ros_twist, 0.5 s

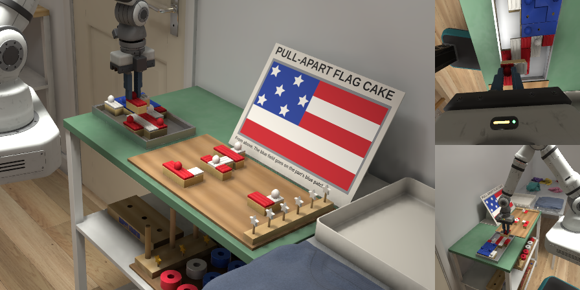R 437 204 124, 0 -1 -100, 98 22 0, 17. Base. Camera -118 -1354 803, 42 79 -45, 89 -44 5

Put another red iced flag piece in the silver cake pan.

twist: {linear: {x: -0.038, y: 0.121, z: -0.035}, angular: {x: 0.00, y: 0.00, z: 0.00}}
gripper: {position: 0.000}
cmd_vel: {linear: {x: 0.000, y: 0.000}, angular: {z: 0.000}}
